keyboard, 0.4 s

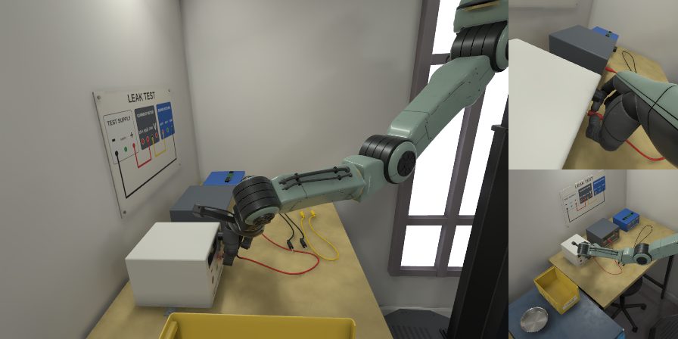R -86 413 562, -30 95 2, 7 0 100, 0, tips 20 44 128, 26 69 130, 8 54 75, -14 52 68. Camera 457, -2 32 95, 100 5 0

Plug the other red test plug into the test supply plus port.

> a2 f1 w1 thumb 1 0 1
